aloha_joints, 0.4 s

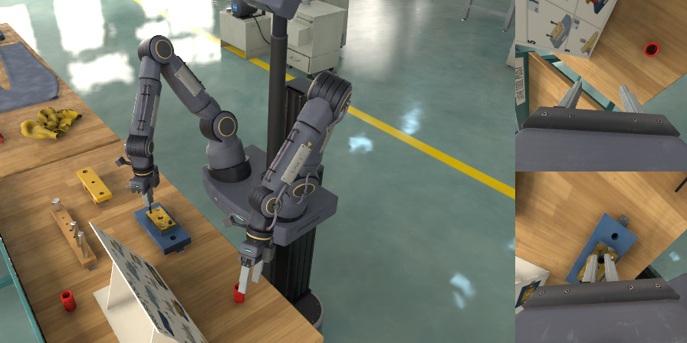R joints 4 27 13 119 -38 44 -85, 386 -179 109, 0 0 -100, -83 -55 0, 12. L joints -25 5 -45 126 -43 24 125, 398 363 181, 38 18 -91, -84 -33 -42, 70. Torso joints 578. Base. Camera 911 948 1087, -55 -60 -58, -75 66 2
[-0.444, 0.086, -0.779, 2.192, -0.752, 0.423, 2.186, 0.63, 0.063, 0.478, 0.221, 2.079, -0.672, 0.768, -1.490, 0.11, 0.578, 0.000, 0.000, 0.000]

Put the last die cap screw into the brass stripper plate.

[-0.444, 0.086, -0.779, 2.192, -0.752, 0.423, 2.186, 0.63, 0.055, 0.531, 0.188, 2.089, -0.720, 0.708, -1.448, 0.00, 0.578, 0.000, 0.000, 0.000]
